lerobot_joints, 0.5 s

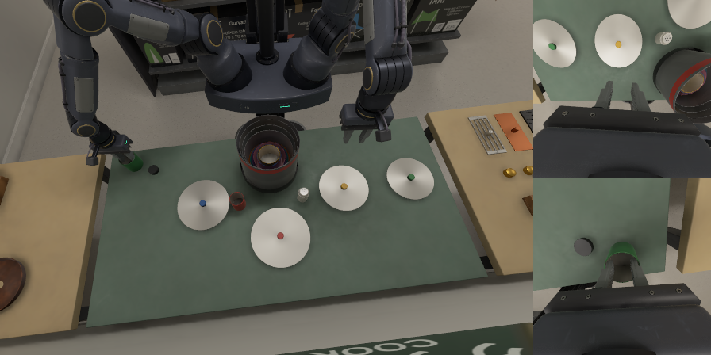R joints 21 38 -37 98 15 35 -61, 344 -518 56, 0 0 -100, 1 -100 0, 30. L joints -50 24 -60 110 1 54 -7, 402 238 237, 0 0 -100, 0 -100 0, 33. Torso joints 544. Base. Camera 773 17 831, -40 -3 -92, 1 100 -4
{"right_j1.pos": 21.3, "right_j2.pos": 38.5, "right_j3.pos": -36.7, "right_j4.pos": 98.3, "right_j5.pos": 15.5, "right_j6.pos": 34.6, "right_j7.pos": -60.7, "right_grip.pos": 27, "left_j1.pos": -50.4, "left_j2.pos": 24.1, "left_j3.pos": -59.8, "left_j4.pos": 110.3, "left_j5.pos": 0.9, "left_j6.pos": 54.5, "left_j7.pos": -6.9, "left_grip.pos": 30, "t1.pos": 544.1, "forward.pos": 0.0, "left.pos": 0.0, "turn_left.pos": 0.0}

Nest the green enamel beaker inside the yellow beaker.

{"right_j1.pos": 5.2, "right_j2.pos": 30.1, "right_j3.pos": -45.3, "right_j4.pos": 106.4, "right_j5.pos": 10.7, "right_j6.pos": 37.6, "right_j7.pos": -51.8, "right_grip.pos": 30, "left_j1.pos": -50.2, "left_j2.pos": 24.2, "left_j3.pos": -59.7, "left_j4.pos": 110.4, "left_j5.pos": 1.0, "left_j6.pos": 54.2, "left_j7.pos": -7.0, "left_grip.pos": 30, "t1.pos": 545.1, "forward.pos": 0.1, "left.pos": -0.1, "turn_left.pos": 0.0}
